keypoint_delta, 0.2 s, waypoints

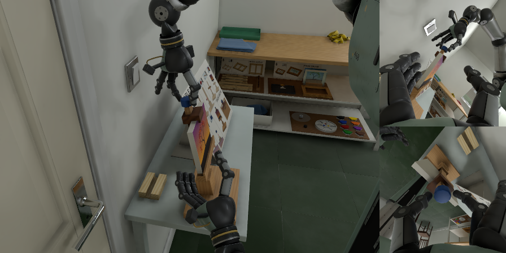R -10 367 715, 21 98 -5, -64 18 75, 42, tips 0 -31 145, 23 102 129, 0 29 146, -23 102 129. L 32 460 526, -28 -41 87, 71 -70 -10, 90, tips 0 55 145, 23 -53 147, 0 -53 147, -23 -52 147. Base. Camera 727, 0 54 84, 100 0 0

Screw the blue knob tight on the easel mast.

R500500499493502510507498491t500507500i500501499m500493500r500499500 L500500500503497500497503501t500500500i500500500m500500500r500500500 B500500500
